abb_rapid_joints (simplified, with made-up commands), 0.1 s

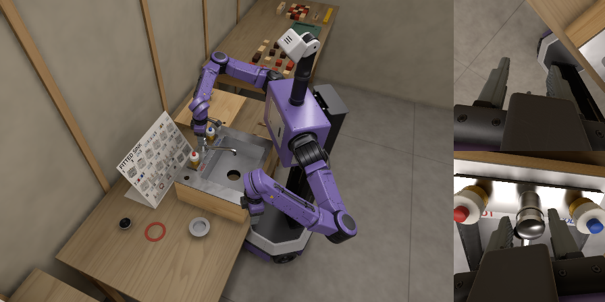R joints 104 33 83 104 68 107 -126, 462 -77 263, 0 0 -100, -30 -95 0, 48. L joints 153 101 53 128 -14 -157 100, 340 399 327, 0 0 -100, 0 -100 0, 51. Torso joints 764. Base. Camera 540 917 1323, -13 -64 -76, -98 20 0
T_ROB_R: MoveAbsJ [104.0,33.5,83.0,104.5,67.8,106.5,-126.1], v10, fine, tool0;
T_ROB_R: g_MoveTo 48.4;
T_ROB_L: MoveAbsJ [153.0,100.7,53.1,127.8,-14.1,-156.7,100.2], v10, fine, tool0;
T_ROB_L: g_MoveTo 51.0;
Set_torso [764.0];
Set_base [0.0,0.0,0.0];

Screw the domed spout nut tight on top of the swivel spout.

T_ROB_R: MoveAbsJ [104.0,33.4,83.0,104.5,67.8,106.5,-126.1], v10, fine, tool0;
T_ROB_R: g_MoveTo 8.4;
